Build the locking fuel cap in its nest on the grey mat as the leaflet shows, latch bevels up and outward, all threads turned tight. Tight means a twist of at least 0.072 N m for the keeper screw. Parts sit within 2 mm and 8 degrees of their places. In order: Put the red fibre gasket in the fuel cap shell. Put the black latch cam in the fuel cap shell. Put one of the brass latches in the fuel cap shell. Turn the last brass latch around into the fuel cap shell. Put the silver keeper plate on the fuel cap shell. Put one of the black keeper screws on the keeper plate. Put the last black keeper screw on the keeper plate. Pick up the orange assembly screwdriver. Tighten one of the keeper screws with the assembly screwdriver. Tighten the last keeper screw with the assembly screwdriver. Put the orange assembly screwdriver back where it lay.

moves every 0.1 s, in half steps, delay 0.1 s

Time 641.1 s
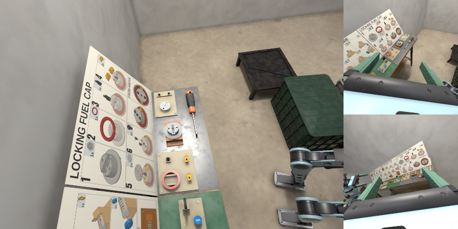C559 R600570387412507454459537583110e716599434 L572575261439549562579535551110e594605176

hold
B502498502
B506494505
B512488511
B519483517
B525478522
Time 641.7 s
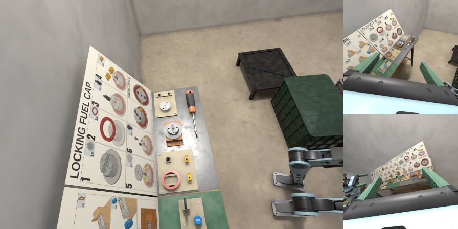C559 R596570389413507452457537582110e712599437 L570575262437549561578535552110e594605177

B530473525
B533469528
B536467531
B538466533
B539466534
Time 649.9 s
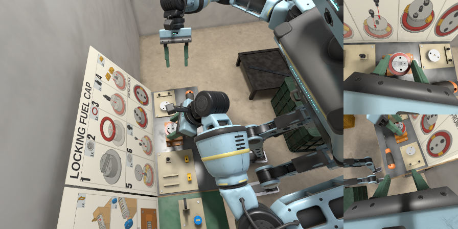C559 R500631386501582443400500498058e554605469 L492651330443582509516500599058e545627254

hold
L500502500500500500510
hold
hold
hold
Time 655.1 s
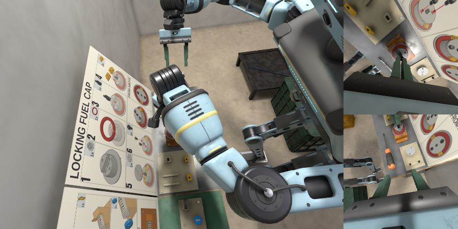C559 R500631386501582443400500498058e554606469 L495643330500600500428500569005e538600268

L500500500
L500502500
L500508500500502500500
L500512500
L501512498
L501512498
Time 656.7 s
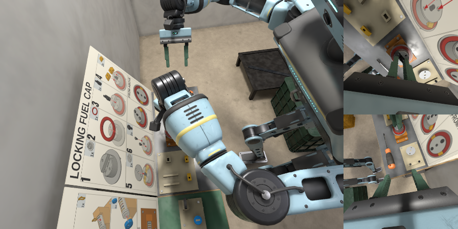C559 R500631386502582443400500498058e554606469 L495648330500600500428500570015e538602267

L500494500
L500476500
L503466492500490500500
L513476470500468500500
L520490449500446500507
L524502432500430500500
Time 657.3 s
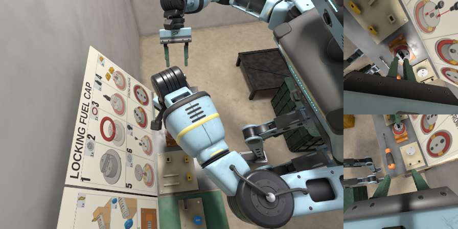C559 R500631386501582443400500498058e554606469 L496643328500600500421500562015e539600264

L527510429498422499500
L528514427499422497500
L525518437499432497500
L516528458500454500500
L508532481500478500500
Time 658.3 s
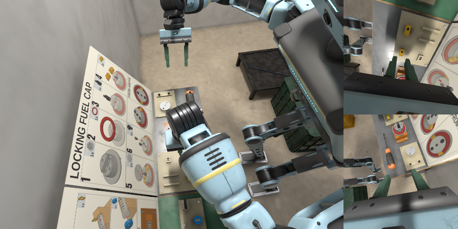C559 R500631386501582443400500498058e554606469 L505649307500600500401500489022e546605243

L499526502
L500530500
L500526500
L500516500
hold
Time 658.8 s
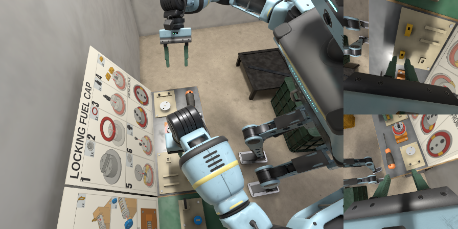C559 R500631386501582443400500498058e554606469 L505655307500600500401500489022e546608243

hold
L500500500500500500478
hold
hold
hold
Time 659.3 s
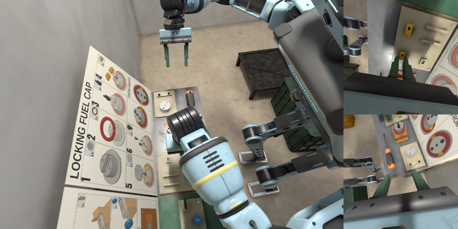C559 R500631386501582443400500498058e554606469 L505656307500600500401500489011e546608243

L500498500
L500486500
L498470503
L492448519
L486436539
L476448568
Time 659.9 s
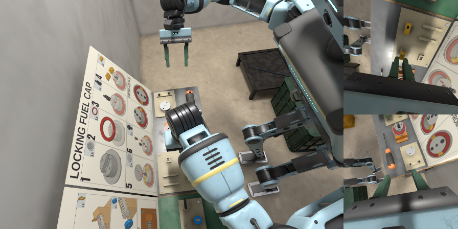C559 R500631386502582443400500498058e554606469 L503647310500600500401500489011e544603247

L468472590
L463484601
L466490597
L475510573
L484530542
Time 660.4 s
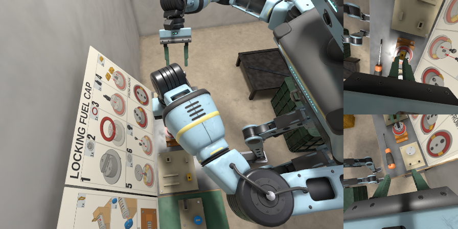C559 R500631386502582443400500498058e554606469 L495641332501600499401501489011e538599269

L490526518502500501500
L497510505
hold
hold
hold
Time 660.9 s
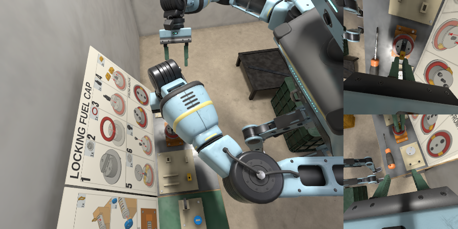C559 R500631386501582443400500498058e554606469 L493645337500600500401500489011e537601275

L500504500
L500510500
L500512500
L501512498
L501510498500502500500
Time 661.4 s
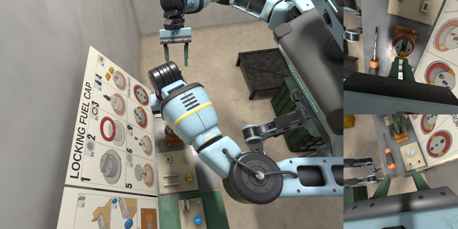C559 R500631386502582443400500498058e554606469 L493647337500600500401500489011e537602275

L500510500
L500512500
L500510500
L500506500
hold
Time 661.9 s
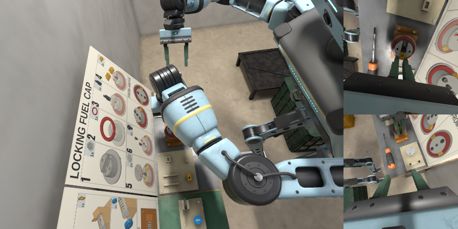C559 R500631386501582443400500498058e554606469 L493650337500600500401500490011e537603275

hold
L500500500
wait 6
L502502501500500500510
L502502501500500500508
hold
hold
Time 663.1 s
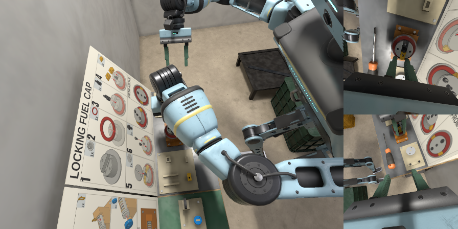C559 R500631386501582443400500498058e554606469 L493650337500600500401500490019e537603275

L498496499
L498482499
L502468494
L510466471
L517472439500500500503
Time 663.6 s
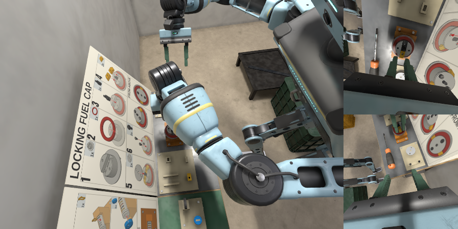C559 R500631386501582443400500498058e554606469 L494644335500600500400500490019e538601272

L521488412
L526500401
L529508396
L529508396
L526508397500498500500
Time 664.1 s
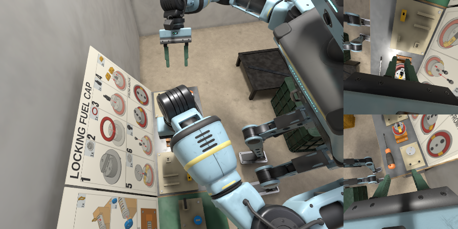C559 R500631386501582443400500498058e554606469 L501644312500600500401500490022e542602251

L526510401
L520522427
L514532454
L505524482
hold
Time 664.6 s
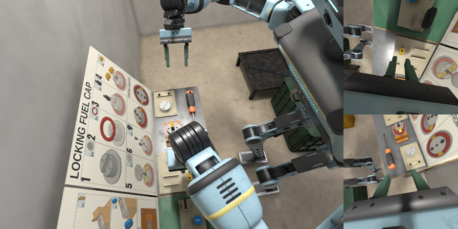C559 R500631386501582443400500498058e554606469 L507649292500600500401500489022e552606232

L498500499
hold
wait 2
L502512501
L502524504
L502530501
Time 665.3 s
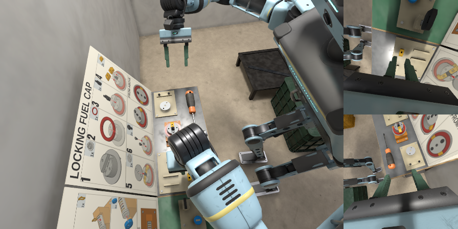C559 R500631386501582443400500498058e554606469 L507651292500600500401500489022e553608231

L502526501
L500514500
L500504500500500500478
hold
hold
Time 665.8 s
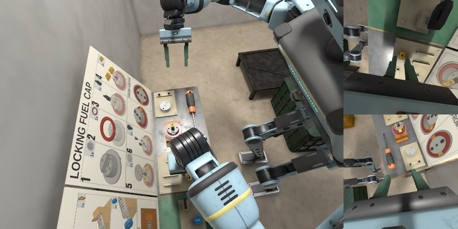C559 R500631386501582443400500498058e554606469 L507655292500600500401500489017e553609231

hold
L500498500
L500486500
L499474502500506500500
L496468509500530500500
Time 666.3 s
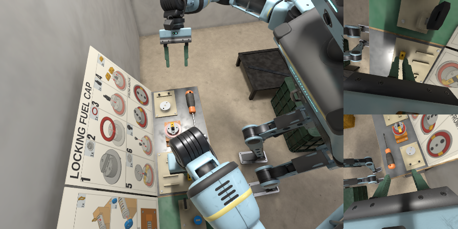C559 R500631386502582443400500498058e554606469 L507653292500600500400500491011e553608232

L492470519500558500500
L489480527500576500500e484480523
L488486528500586500500e485484526
L490490529500590500500
L490492529502592501500
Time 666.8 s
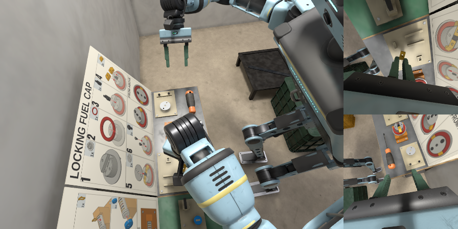C559 R500631386501582443400500498058e554605469 L504647299500600500418500557011e549604238

L490494529502592501500
L488490528500592500500
L489490531500592500500
L489490531502590501500
L490492529502592501500
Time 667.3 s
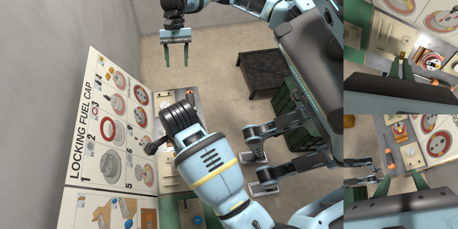C559 R500631386502582443400500498058e554605469 L501645307500600500489500599011e545603245

L490492529500592500500
L490490529500592500500
L488490528502592501500
L488492528502592501500
L489492531500592500500
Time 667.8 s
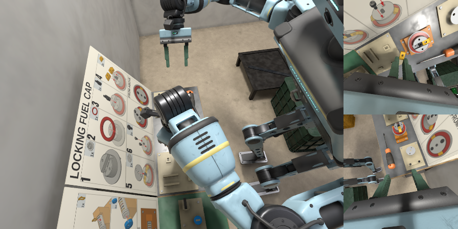C559 R500631386501582443400500498058e554605469 L498642315500600500569500573011e542602253

L490492529500590500500
L491494528502588501500
L493510522502568501500
L493524514500544500500
L497520508500522500500
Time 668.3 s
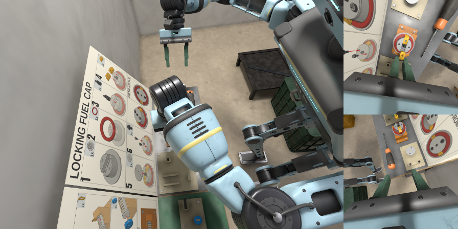C559 R500631386501582443400500498058e554605469 L495644321500600500599500514011e540602260

L499508502
hold
hold
hold
L500504500500498500500
L500508500
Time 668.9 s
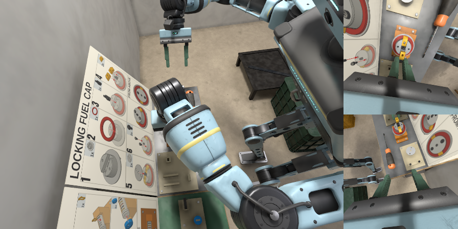C559 R500631386502582443400500498058e554605469 L495645321500600500599500510011e540603260

L500512500500496500500
L500512500
L500512500
L500510500
L500510500
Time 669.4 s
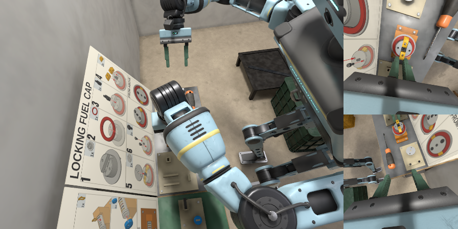C559 R500631386502582443400500498058e554605469 L495648321500600500599500513011e540605260

L500510500
hold
hold
L500500500
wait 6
L500502500500500500510
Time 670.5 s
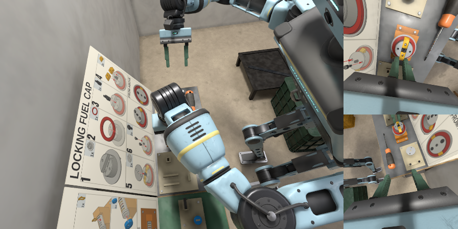C559 R500631386501582443400500498058e554605469 L495649321500600500599500513011e540605260

L500502500500500500508
hold
hold
L500496500
L500482500
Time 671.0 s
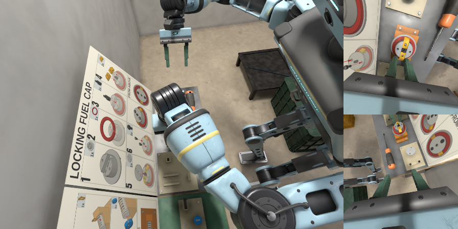C559 R500631386502582443400500498058e554605469 L495650321500600500599500513019e540605260

R498502496 L503466495502500501500
R485512473 L518460473512500501500
R472522445 L534462446523502501537
R463530422500502500500 L544468424532502502500
R458534416 L550472418537502503500
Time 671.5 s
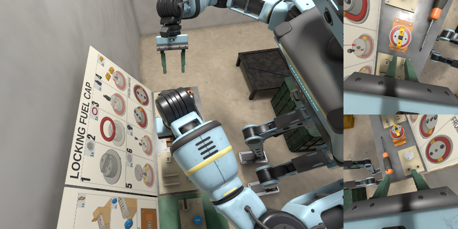C559 R495635375501582443400500498058e547607462 L501640312498599515599500512036e546605243

R456538415 L556474417538500501500
R458536419 L557474415538502501500
R468538437500502500500 L555474414538502501500
R478536461e481506470 L553472418537502503500
R490522483e492502487 L546476432531502501500
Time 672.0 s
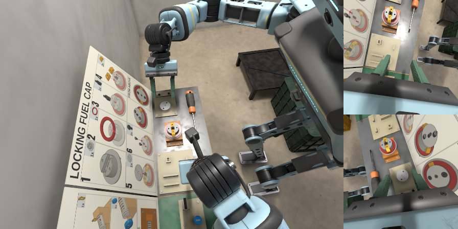C559 R486645357501582443400501499058e535611447 L517633290495588548599500510056e571612213

R498506496 L536480447523502501500
L519490472514500500500
hold
hold
hold
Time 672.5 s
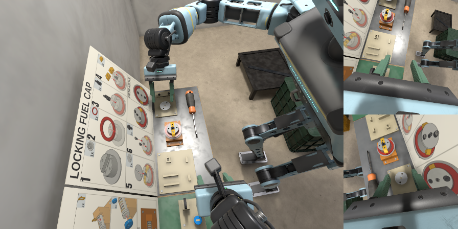C559 R486646356501582443400500499058e535611447 L522630282494582557599500510056e581614207

R504524498
R508544496500498500500
R507544497
R503530499
R502516501
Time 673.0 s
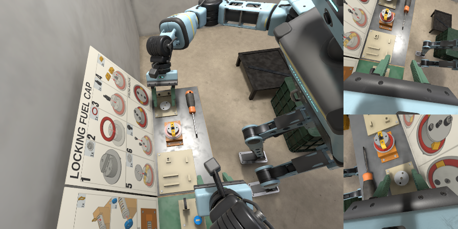C559 R487654356501582443400501498058e536614447 L522630282494582557600500510056e581614207

R500506500500500500467
R500500500
hold
hold
R500498500
R500486500
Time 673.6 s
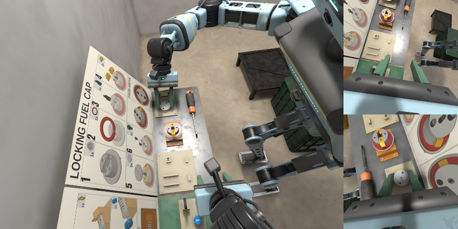C559 R487655356501582443400501498040e536615447 L522630282494582557600500510056e581614207

R499470497500502500500
R502454482500516500500
R506448466500534500500
R508460452502548501500
R511474445499558502500
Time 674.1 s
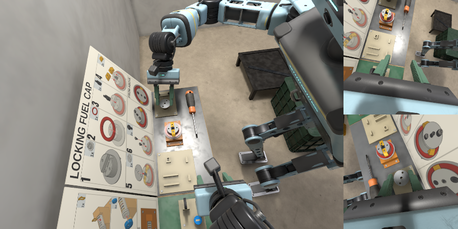C559 R488646352494582443401501511040e535611447 L522630283494582557600500510056e581614207

R511482440499560502500
R512484443500562500500e475498452
R513484441500564500500e469518431
R513484439498570499500e466510414
R513490441497566501500
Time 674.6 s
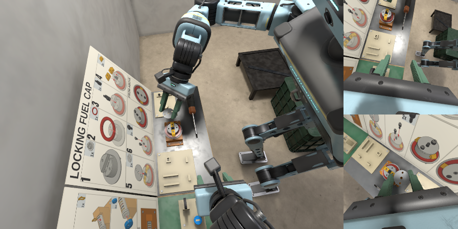C559 R492640335462582458426500567040e528608431 L522630283494582557599500510056e581613207

R510512461500546500500 L501500498
R506526480500524500500
R502522494500510500500
hold
hold
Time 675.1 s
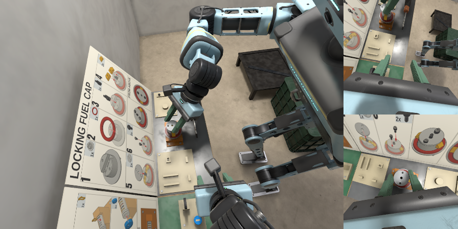C559 R494643328451582471449500586040e525609421 L522630282494582557600500510056e581613207

hold
R501502503
R501508503
R500512500
R500512500
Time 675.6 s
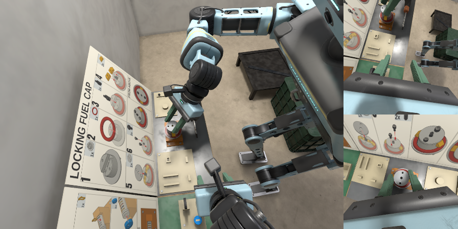C559 R494645328451582471449500586040e525610421 L522630282494582557599500510056e581613207

R500512500
R500512500
R500512500
hold
R500500500
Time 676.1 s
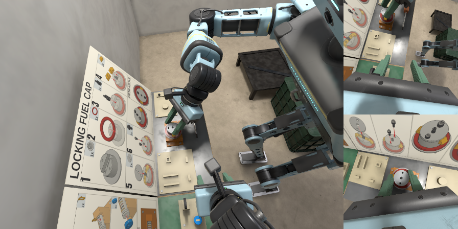C559 R494647328451582470448500586040e525612421 L522630282494582557599500510056e581613207

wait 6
R500498500
R500496500
R500496500
hold
hold
R500502500
R500504500
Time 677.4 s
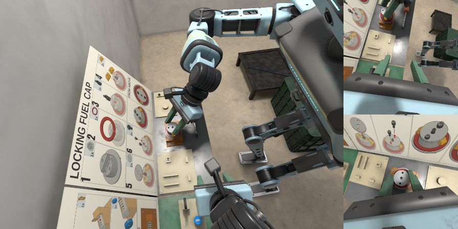C559 R494647328451582471449500586040e525611421 L522630282494582557599500510056e581613207

R502504501
R500502500
R498502499
R498504499
R500504500
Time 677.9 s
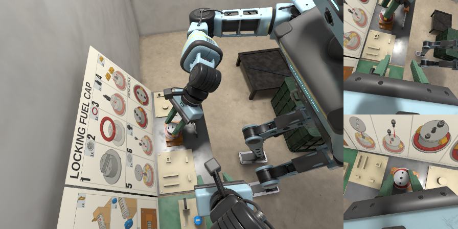C559 R494647328451582470449500586040e525612421 L522630282494582557600500510056e581613207

hold
R501504503
hold
R500504500
hold
hold
R500506500
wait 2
R500504500
R500502500
R500500500
R500496500
hold
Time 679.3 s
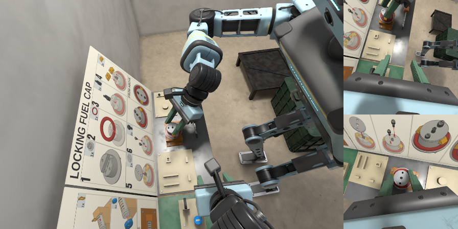C559 R494647328451582471449500586040e525612421 L522630282494582557599500510056e581613207

R498498499
R498502499
R502504501
hold
R500502500
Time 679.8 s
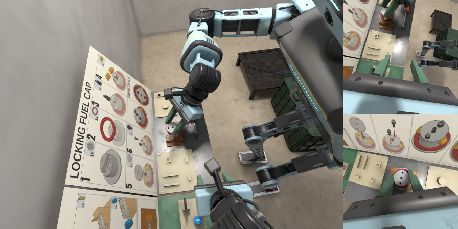C559 R494647328451582470449500586040e525612421 L522630282494582557599500510056e581613207

R497504498
R499504497
R502504501
hold
R501504503
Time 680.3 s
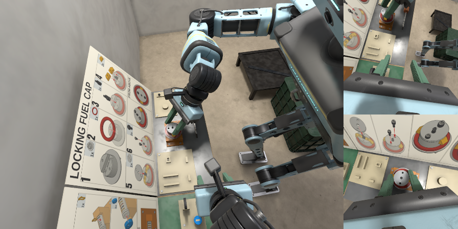C559 R494647328451582470449500586040e525612421 L522630282494582557599500510056e581613207

R499504502
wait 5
R500502500
R500500500
R500496500
hold
R497498501
R497502501
R501504503
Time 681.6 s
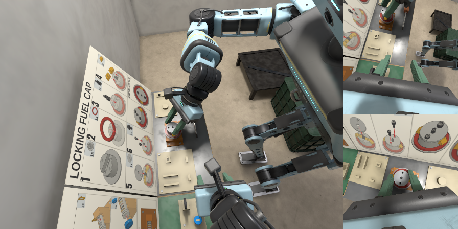C559 R494647328451582471449500586040e525612421 L522630282494582557599500510056e581613207

hold
R501502498
R499502494
R501504496
R502504501
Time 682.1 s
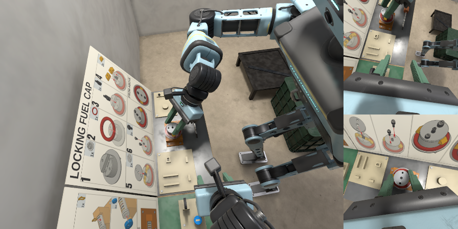C559 R494647328451582470449500586040e525612421 L522630282494582557599500510056e581613207

R501504503
R499504504
R499504502
hold
hold
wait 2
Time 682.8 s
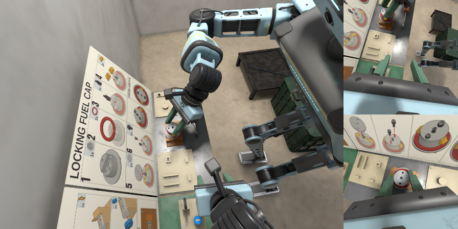C559 R494647328451582470448500586040e525612421 L522630282494582557599500510056e581613207

R499502502
R499500502498502499510
hold
R499500502500500500500
hold
R500496500
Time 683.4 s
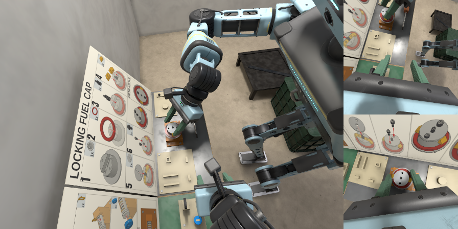C559 R494647328451582470449500586050e525612421 L522630282494582557600500510056e581613207

R501484498
R499472504
R498476532500502500500
R493486563501504498470
R492498586502506497500e522494571
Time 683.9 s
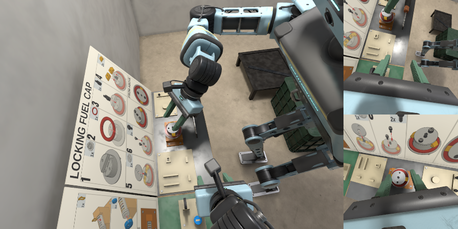C559 R493642335451582471450500587042e527610427 L522630282494582557599500510056e581613207

R491506595501508498500e530498581
R490510597501508498500e534502581
R492512598502506497500e540504580
R490510600501506498500e544502574
R491512595501506498500e548504571
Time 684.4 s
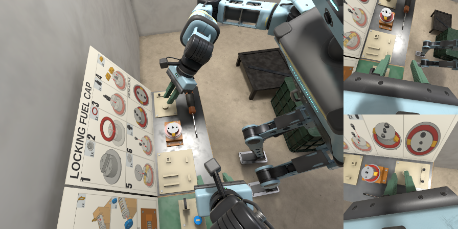C559 R490645361450583476456500590020e536610449 L522630282494582557599500510056e581613207

R493520570501506498500e537506549
R496526545501504498500
R498520521
hold
R500500500
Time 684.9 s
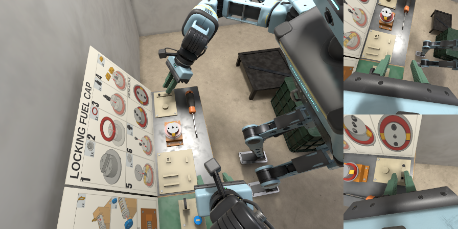C559 R489649372451584477458500591020e543612457 L522630282494582557599500510056e581613207

hold
R498502499
R498514499
R500526500
R500528500
R500526500
hold
